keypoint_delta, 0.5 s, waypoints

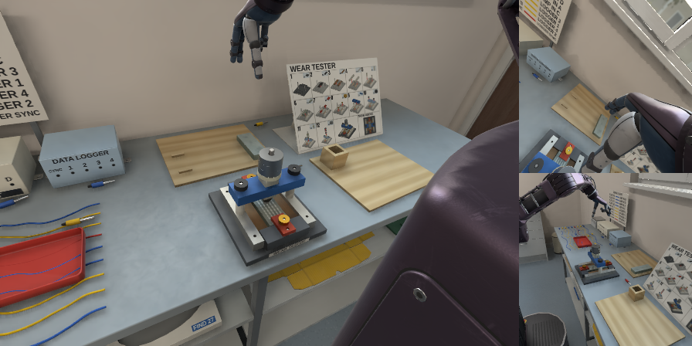R -13 144 509, 0 100 0, -44 0 90, 81, tips 13 -11 103, 20 89 104, 5 90 105, -9 33 60, -18 32 55. Base. Camera 514, 4 61 79, 100 -7 0

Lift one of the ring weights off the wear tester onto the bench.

R514531495497501506503500495t500506501i500492501m500494500r501500496l500501495 B500500500
